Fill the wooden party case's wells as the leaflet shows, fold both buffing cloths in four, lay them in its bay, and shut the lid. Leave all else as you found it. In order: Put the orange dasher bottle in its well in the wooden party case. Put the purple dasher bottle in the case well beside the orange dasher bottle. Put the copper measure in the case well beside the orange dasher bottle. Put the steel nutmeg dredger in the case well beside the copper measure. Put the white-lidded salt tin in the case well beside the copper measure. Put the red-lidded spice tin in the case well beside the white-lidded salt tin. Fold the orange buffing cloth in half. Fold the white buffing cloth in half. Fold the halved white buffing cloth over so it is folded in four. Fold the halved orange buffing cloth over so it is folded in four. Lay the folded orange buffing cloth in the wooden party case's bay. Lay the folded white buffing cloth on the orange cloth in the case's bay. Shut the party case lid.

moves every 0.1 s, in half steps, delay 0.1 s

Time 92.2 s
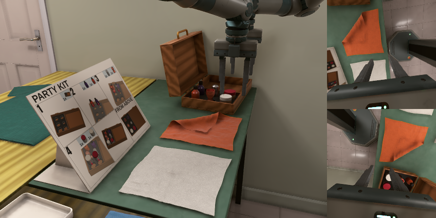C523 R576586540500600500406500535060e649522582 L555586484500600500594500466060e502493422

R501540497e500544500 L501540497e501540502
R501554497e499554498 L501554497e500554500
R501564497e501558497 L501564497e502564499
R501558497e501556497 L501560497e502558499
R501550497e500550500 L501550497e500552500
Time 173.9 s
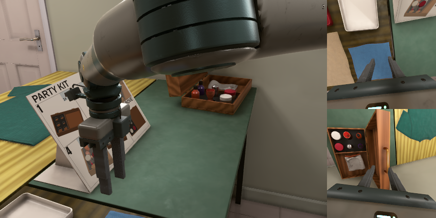C523 R531544635479597514420475554050e618503590 L468603389500600500537500593050e506505319

R465506497501478502500
R478512500
R488508499
hold
hold
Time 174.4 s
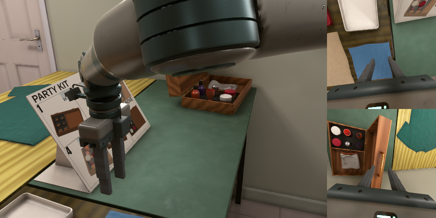C523 R525545635477597511414474544050e613503589 L468603389500600500537500593050e506505319

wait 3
R504498498
hold
R504498498500498500500
hold
hold
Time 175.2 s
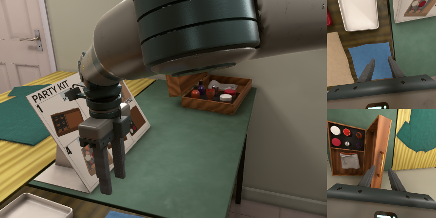C523 R525545635477597511414474543050e613503589 L468603389500600500537500593050e506505319

hold
R500520500500500500488
R496540502500500500481e495512498
R493558504
R491560504500502500495
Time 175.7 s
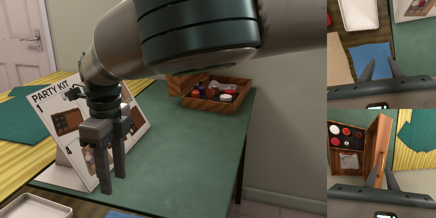C523 R524551636477597511413474543026e613505589 L468603389500600500537500593050e506504319

R489556505
R491550504
R494532501
hold
R501502497
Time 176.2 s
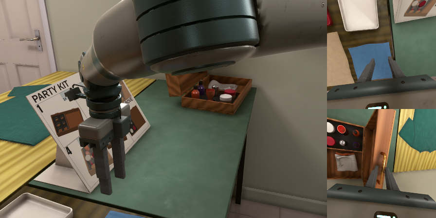C523 R522560636477597511414474544026e612509589 L468603389500600500537500593050e506504319

R502498499501498502474
hold
R504498498500500500500
hold
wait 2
R530494483
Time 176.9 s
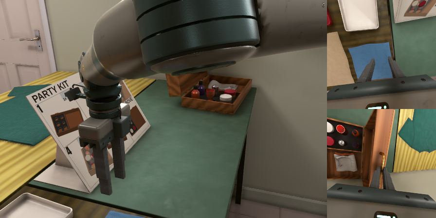C523 R522559637476597511414474543010e612509589 L468603389500600500537500593050e506504319

R558488469
R593484452
R617488443
R629498437
R632508433
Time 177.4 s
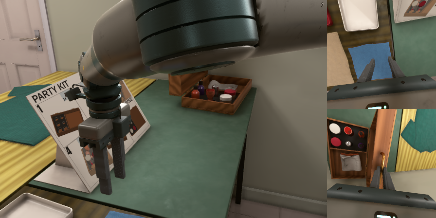C523 R536557630475596512414472543011e634510593 L468603389500600500537500593050e506504319

R630520434
R627530436
R625542437
R621552438
R619562442
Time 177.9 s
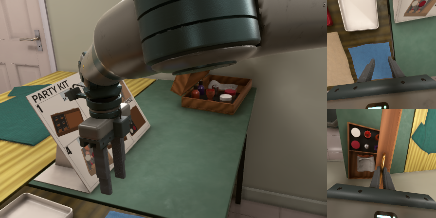C523 R561562617476596512414473543011e663511592 L468603389500600500537500593050e506504319

R615570444
R608580447
R602590450e594490469
R595598453e582492471
R588604457e569496473 L502498499
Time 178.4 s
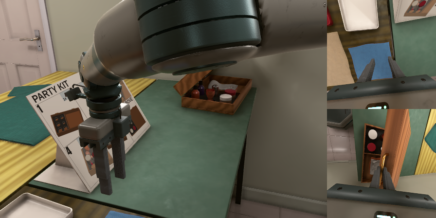C523 R583578606476596512414473543011e685509585 L468603389500600500537500593050e506505319

R577610462
R568612467
R556606473
R545596478
R534580483
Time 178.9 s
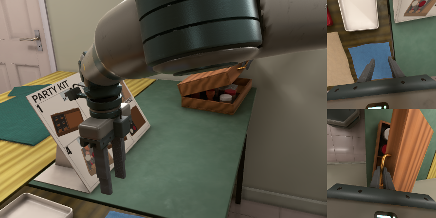C523 R597601599476596512413473542011e693508582 L468603389500600500537500593050e506505319

R525568488
R520554490
R516544492
R513534494
R511528495
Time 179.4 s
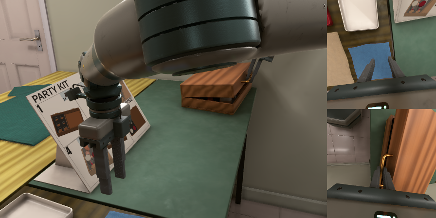C523 R601614597476596512413473542011e692509582 L468603389500600500537500593050e506505319

R509522496
R507516496
R507512496
R505510497
R505508497
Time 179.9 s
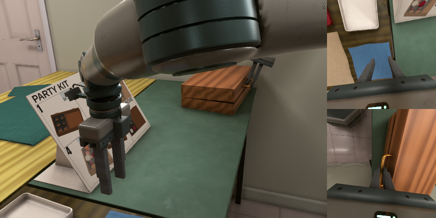C523 R602619596476596512413473542010e690509583 L468603389500600500537500593050e506505319

R505508497
R505506497
R505506497
R505506497
R505506497
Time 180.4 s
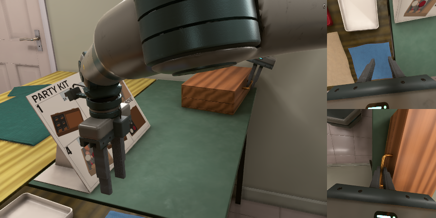C523 R602621596476596512413473542010e690510583 L468603389500600500537500593050e506505319

hold
hold
hold
R502498499500500500500
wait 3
R502498499500500500510
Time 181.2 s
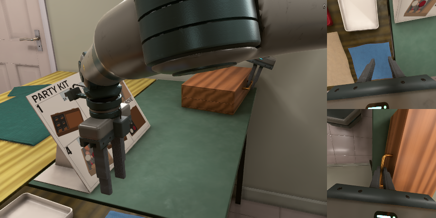C523 R602621596476596512413473542010e690510583 L468603389500600500537500593050e506505319

R502498499500500500504
hold
R505484497500502500500
R511468495499502498507
R516448492
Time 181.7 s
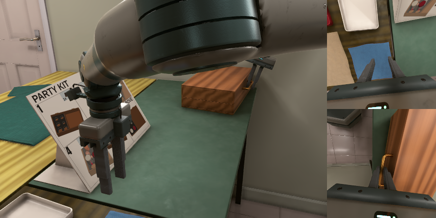C523 R602620596476596512414474543015e691509583 L468603389500600500537500593050e506505319

R519434489499500498526
R519418489498500496500
R519406489497500495528
R522396487496500491500
R522394487496500491515
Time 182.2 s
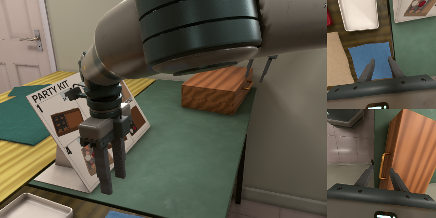C523 R606605594479597511413476543075e698504579 L468603389500600500537500593050e506505319

R521404488494500492500e523492484
R517422489495500494500e519498489
R513450494
R507472496
R504492498499500498500
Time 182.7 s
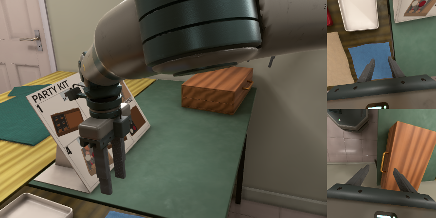C523 R609588593484598508412482544090e703503576 L468603389500600500537500593050e506504319

hold
hold
hold
hold
hold
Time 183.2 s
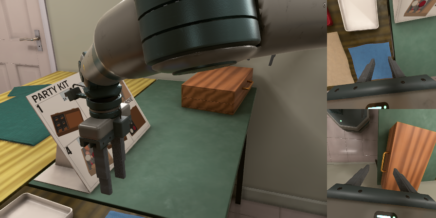C523 R610588593484598508412483544090e702503576 L468603389500600500537500593050e506504319

hold
hold
hold
hold
hold
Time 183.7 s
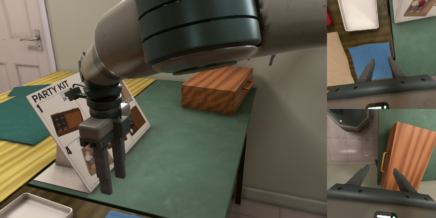C523 R610588593484598508412483544090e702503576 L468603389500600500537500593050e506504319

done
